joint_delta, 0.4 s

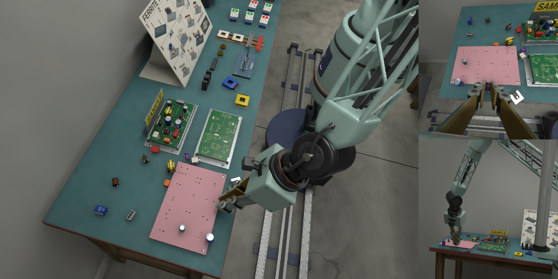R joints -73 50 105 -62 25 -44, 395 763 52, 42 8 -90, -8 -99 -12, 14. Torso joints 158. Base. Camera 418 1045 772, 9 -54 -84, -96 -28 7

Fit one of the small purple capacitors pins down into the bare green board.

R499507469598553574486 B500500500
